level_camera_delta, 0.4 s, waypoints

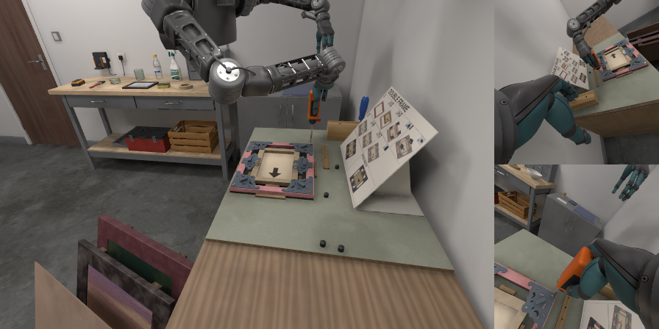R 254 351 994, -7 100 5, 21 -3 98, 36, tips 15 20 124, 24 71 126, 6 71 125, -10 44 56. L 349 196 1334, 1 100 -1, -12 1 99, 80, tips 14 0 125, 23 -94 126, 6 -94 125, -10 -40 66. Base. Camera 1392, -2 52 86, 100 5 0

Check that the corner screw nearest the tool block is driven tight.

R500507503499500500485t504535488i497481495m499484494r500499500 L500500500500500500501t500499500i500500500m500500500r500500499 B500500500
